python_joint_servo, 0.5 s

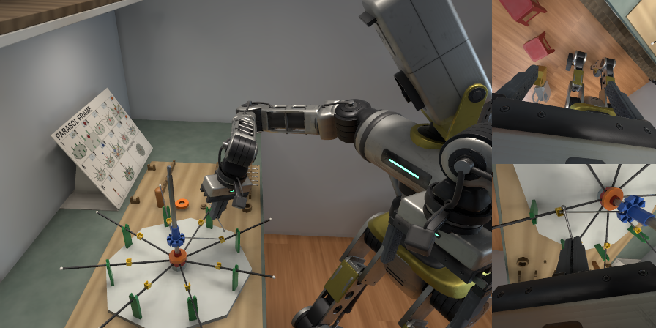R joints 69 55 -68 121 64 -105 -35, 417 -259 147, 22 -23 -95, 97 10 20, 2. L joints 119 58 -82 129 124 -104 77, 282 199 322, 0 0 -100, 0 -100 0, 110. Torso joints 366. Base. Camera 650 372 701, -38 -77 -52, -90 43 3
right.servo_j([1.201, 0.964, -1.193, 2.117, 1.115, -1.835, -0.612])
right.gripper.move(0.002)
left.servo_j([2.081, 1.008, -1.433, 2.249, 2.156, -1.822, 1.338])
left.gripper.move(0.110)
torso.move(0.366)
base.move(0.000, 0.000, 0.000)

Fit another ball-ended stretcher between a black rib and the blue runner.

right.servo_j([1.251, 0.804, -1.286, 2.009, 0.978, -1.651, -1.143])
right.gripper.move(0.000)
left.servo_j([2.081, 1.008, -1.432, 2.249, 2.157, -1.822, 1.339])
